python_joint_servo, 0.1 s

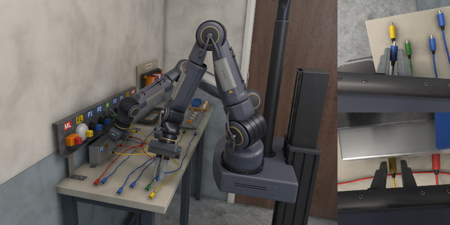R joints -25 74 17 58 -61 53 64, 621 121 51, 40 0 -92, 0 -100 0, 24. L joints -36 31 -41 132 -58 28 127, 348 293 62, 10 39 -91, 97 -26 0, 13. Torso joints 516. Base. Camera 81 1189 571, 24 -93 -28, -96 -26 3
right.servo_j([-0.438, 1.285, 0.299, 1.014, -1.057, 0.927, 1.123])
right.gripper.move(0.024)
left.servo_j([-0.626, 0.537, -0.712, 2.312, -1.004, 0.492, 2.220])
left.gripper.move(0.013)
torso.move(0.516)
base.move(0.000, 0.000, 0.000)

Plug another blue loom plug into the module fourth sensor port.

right.servo_j([-0.450, 1.224, 0.293, 1.080, -1.047, 0.944, 1.169])
left.servo_j([-0.624, 0.485, -0.668, 2.293, -1.040, 0.511, 2.084])
left.gripper.move(0.000)
